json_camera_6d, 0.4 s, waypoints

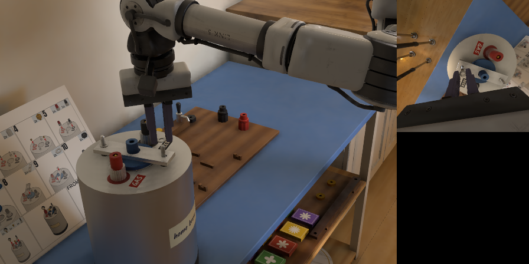R -65 4 894, 5 86 50, -98 15 -15, 15. Base. Camera 776, -5 -86 -51
{"arm": {"position": [-0.065, 0.004, 0.894], "rotation": [0.200, 0.484, -0.852, -0.978, 0.147, -0.146], "gripper": 0.015}, "base": [0.000, 0.000, 0.000]}

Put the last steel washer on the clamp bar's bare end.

{"arm": {"position": [-0.063, 0.014, 0.899], "rotation": [0.200, 0.484, -0.852, -0.978, 0.147, -0.147], "gripper": 0.012}, "base": [-0.001, 0.000, 0.000]}
